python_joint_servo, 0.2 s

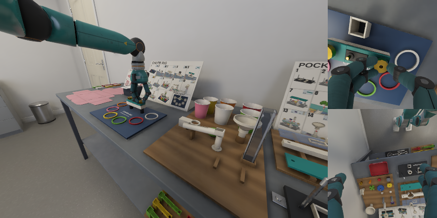R joints 99 103 -54 124 124 -106 -39, 285 -332 370, 0 0 -100, 0 100 0, 126, tips 0 -75 146, 12 74 147, -12 74 147. L joints 51 81 -48 77 -91 82 -63, 458 526 85, 0 0 -100, 34 -94 0, 14, tips 0 16 145, 12 -16 146, -12 -14 146. Torso joints 481. Base. Head 46 24. Camera 173 66 270, 64 66 -41, 72 -70 0
right.servo_j([1.726, 1.806, -0.950, 2.170, 2.171, -1.858, -0.678])
right.gripper.move(0.126)
right.move_thumb(0.000, -0.075, 0.146)
right.move_index(0.012, 0.074, 0.147)
right.move_middle(-0.012, 0.074, 0.147)
left.servo_j([0.896, 1.417, -0.833, 1.348, -1.590, 1.428, -1.097])
left.gripper.move(0.014)
left.move_thumb(0.000, 0.016, 0.145)
left.move_index(0.012, -0.016, 0.146)
left.move_middle(-0.012, -0.014, 0.146)
torso.move(0.481)
base.move(0.000, 0.000, 0.000)
head.move(0.800, 0.419)

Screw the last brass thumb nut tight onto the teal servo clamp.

right.servo_j([1.725, 1.807, -0.950, 2.171, 2.172, -1.857, -0.679])
left.servo_j([0.896, 1.420, -0.832, 1.350, -1.589, 1.428, -1.100])
left.gripper.move(0.016)
left.move_thumb(0.000, 0.018, 0.145)
left.move_index(0.012, -0.018, 0.146)
left.move_middle(-0.012, -0.016, 0.146)
